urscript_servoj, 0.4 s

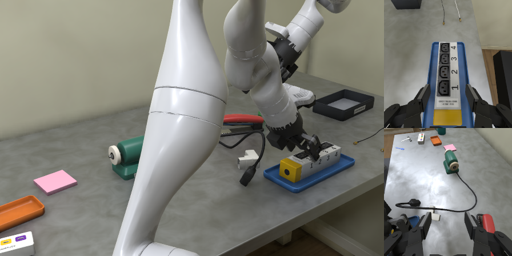R joints 32 38 62 88 -71 95 120, 570 -166 183, 9 65 -76, 99 -14 0, 63. L joints 49 34 3 98 -56 26 80, 412 -202 72, 10 -61 -79, -99 -17 0, 66. Camera -302 483 546, 81 -43 -40, -47 -88 0
servoj([0.5519, 0.6682, 1.0856, 1.5358, -1.2311, 1.6571, 2.1012]) # right
rq_move(68) # right
servoj([0.8561, 0.5923, 0.0542, 1.7041, -0.9852, 0.4567, 1.4011]) # left
rq_move(58) # left

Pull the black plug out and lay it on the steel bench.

servoj([0.8825, 0.4237, 0.1546, 1.7295, -0.8721, 0.5946, 1.2836]) # left
